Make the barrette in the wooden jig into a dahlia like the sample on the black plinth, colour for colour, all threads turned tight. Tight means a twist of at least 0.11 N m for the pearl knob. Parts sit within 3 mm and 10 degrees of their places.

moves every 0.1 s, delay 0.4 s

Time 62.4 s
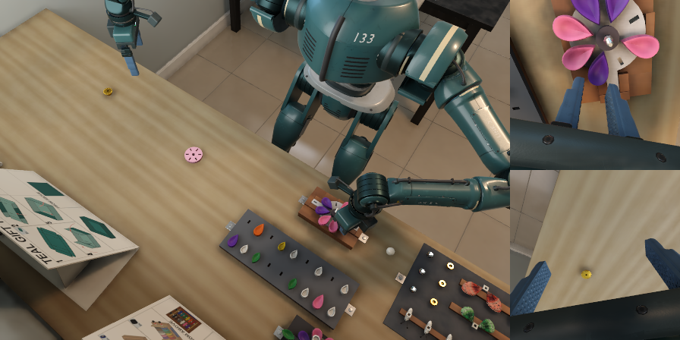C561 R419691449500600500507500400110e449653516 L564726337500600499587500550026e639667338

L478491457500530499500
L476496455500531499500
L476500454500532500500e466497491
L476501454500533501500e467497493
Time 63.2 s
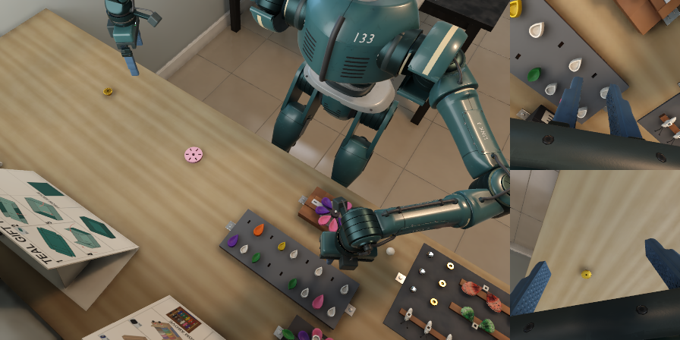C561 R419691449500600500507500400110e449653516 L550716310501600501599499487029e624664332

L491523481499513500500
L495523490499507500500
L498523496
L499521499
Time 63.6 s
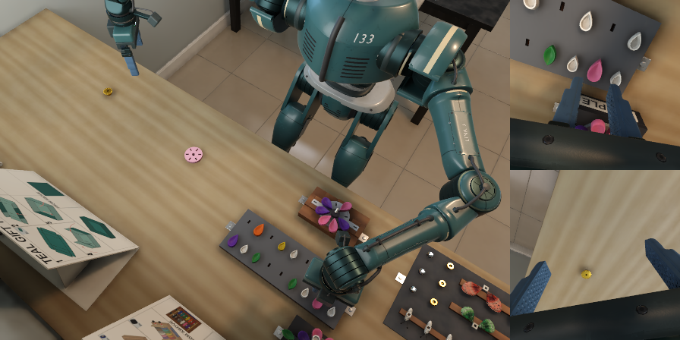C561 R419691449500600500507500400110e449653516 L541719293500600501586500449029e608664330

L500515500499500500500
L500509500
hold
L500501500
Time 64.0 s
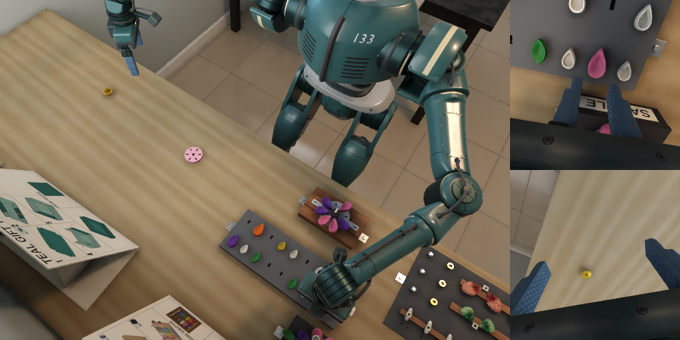C561 R419691449500600500507500400110e449653516 L539729289501600501581500441029e601668331

hold
hold
L500501500
L500503501
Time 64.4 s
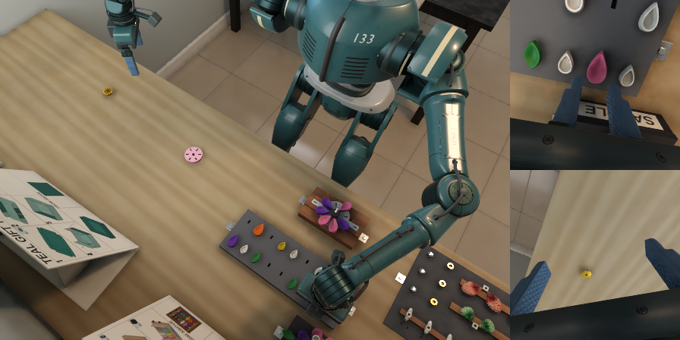C561 R419691449500600500507500400110e449653516 L539731289501600500581499441029e601669331

L500506501
L500508501
L500510501
L500510501
L500507500
L500504499
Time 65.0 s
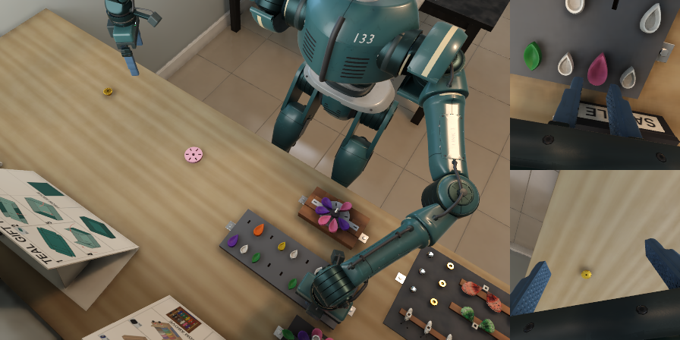C561 R419691449500600500507500400110e449653516 L539733290501600500581499441029e601670332

hold
L500501500
L500500500500500500488
hold
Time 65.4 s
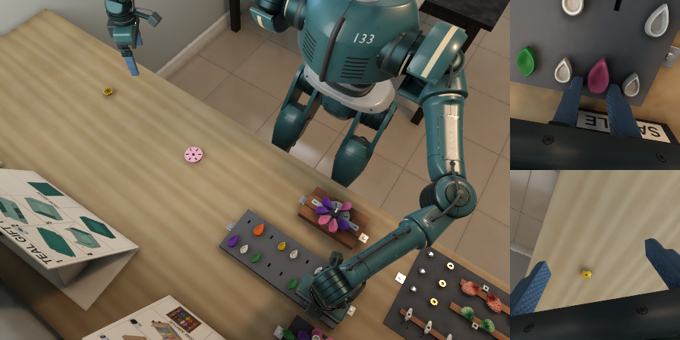C561 R419691449500600500507500400110e449653516 L539736290501600500581500441029e601672332

hold
hold
hold
L500500500500500500495
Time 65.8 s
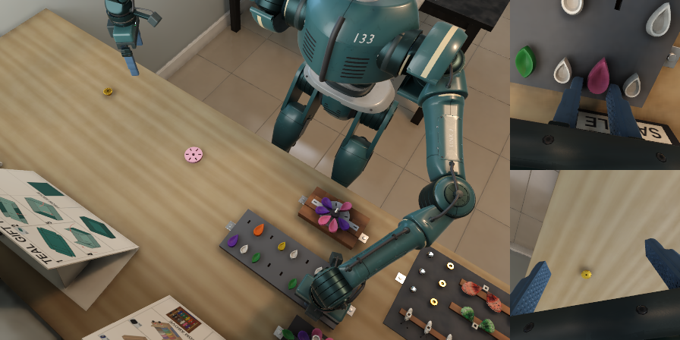C561 R419691449500600500507500400110e449653516 L539737290501600500581499441025e601672332

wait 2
L500497500
L500492500
L500482500
L500474500e503486497
L500470500e504483497
L500470501500501500500
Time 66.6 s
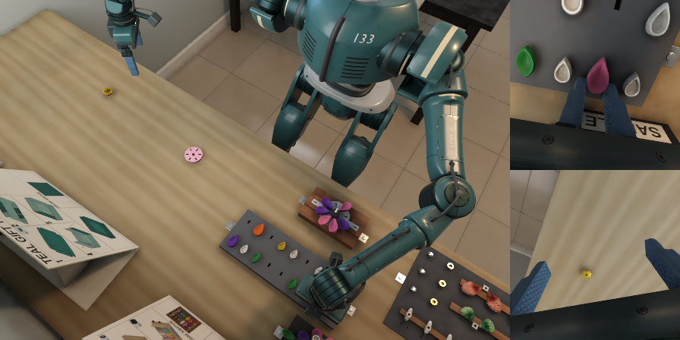C561 R419691449500600500507500400110e449653516 L539735290501600500581499441021e601671332

L501473504500504500500
L502477508500508500500
L505486517501518500500
L508494526501530500500
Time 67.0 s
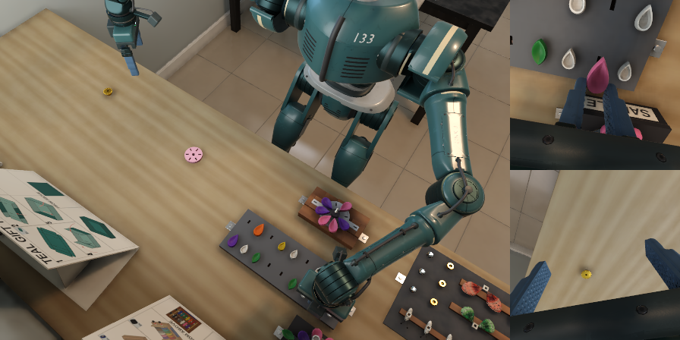C561 R419691449500600500507500400110e449653516 L539724290500600500580499440021e603666331

L511499538500542500500
L513500546500550500500e531499502
L515500551500555499500e530497503
L515500553501558499500e528499504
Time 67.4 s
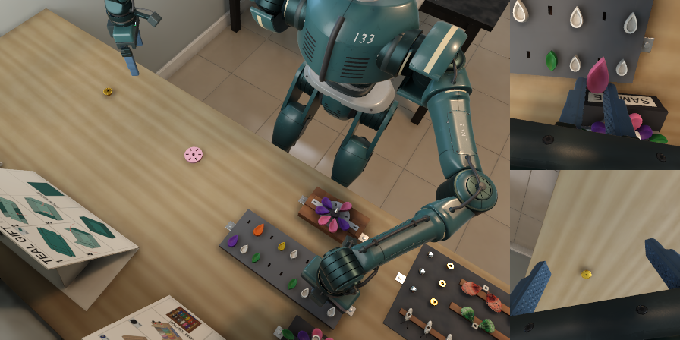C561 R419691449500600500507500400110e449653516 L540717295500600500568500427021e606663330

L516501554501559499500e524499504
L515500554501559499500
L515500554501559499500
L515501553501559500500
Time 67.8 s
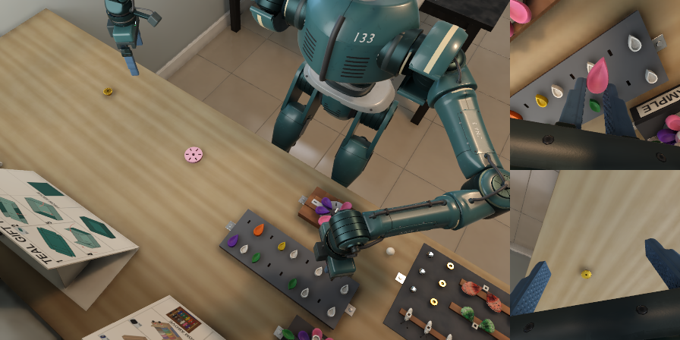C561 R419691449500600500507500400110e449653516 L546717314500600499502499400021e618663331

L516501552501559500500
L515501551500556500500e508497502
L513502545500549499500
L510505537500540499500
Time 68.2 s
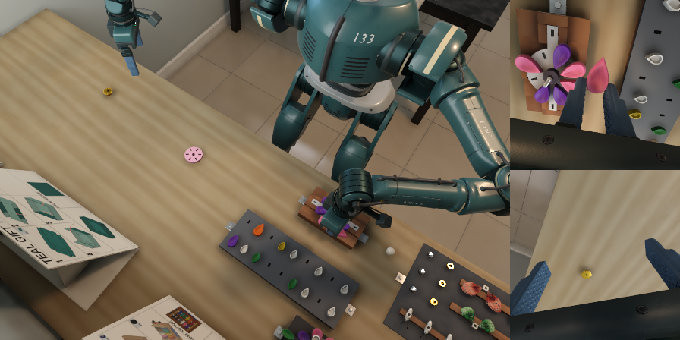C561 R419691449500600500507500400110e449653516 L553717338500600499420500441021e629663333

L507511525501528500500
L504515515501517500500
L502518507501508500500
L500518503500503500500
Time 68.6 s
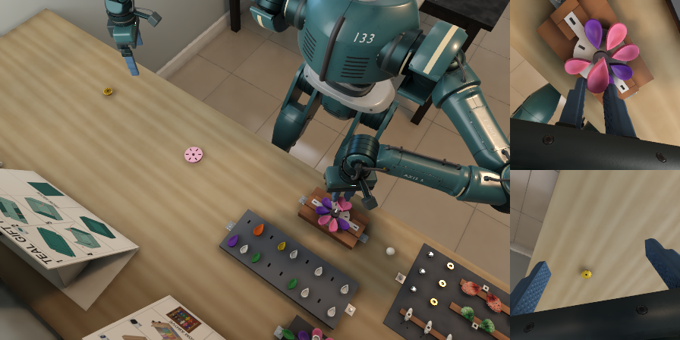C561 R419691449500600500507500400110e449653516 L558718355500600499400500501021e631663334

L500513500
L500508500
L500504499
hold
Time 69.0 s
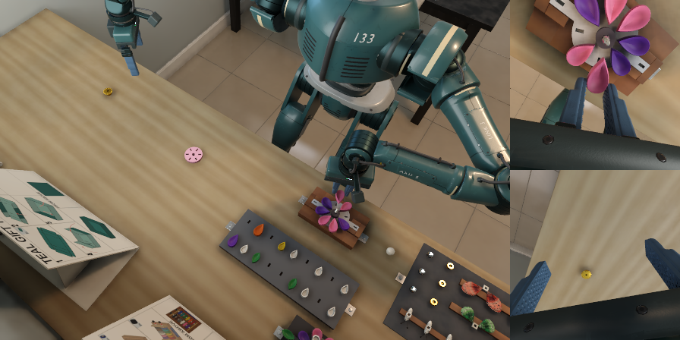C561 R419691449500600500507500400110e449653516 L560725361500600500403500524021e630666334

hold
hold
hold
L500501500
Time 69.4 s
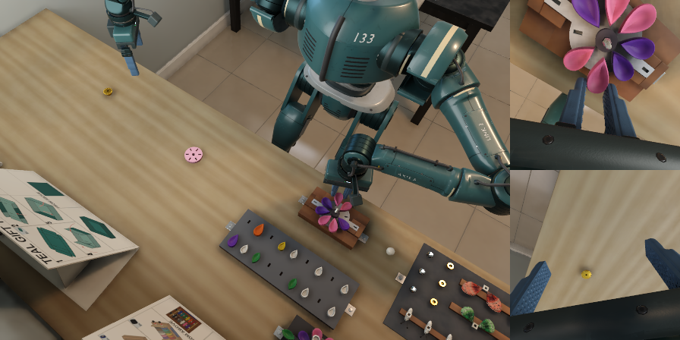C561 R419691449500600500507500400110e449653516 L560727361500600500403500524021e630667334

L500502500
L500504501
L500506501
L500506501
L500506500
L499505500
L499504500
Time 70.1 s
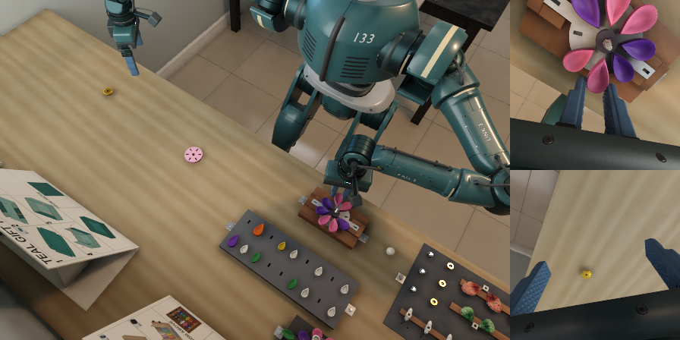C561 R419691449500600500507500400110e449653516 L560728361500600500403500524021e630668334

L500503500
L501503500
L500504500
L500504500
